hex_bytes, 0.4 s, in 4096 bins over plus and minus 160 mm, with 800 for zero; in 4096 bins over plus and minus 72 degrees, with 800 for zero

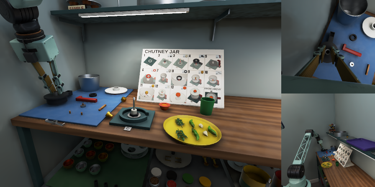R -407 187 649, -1 93 37, 100 0 2, 25. Camera 266, 0 30 95, 100 -1 0

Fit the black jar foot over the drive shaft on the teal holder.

7B2A136907B17D3918E8A
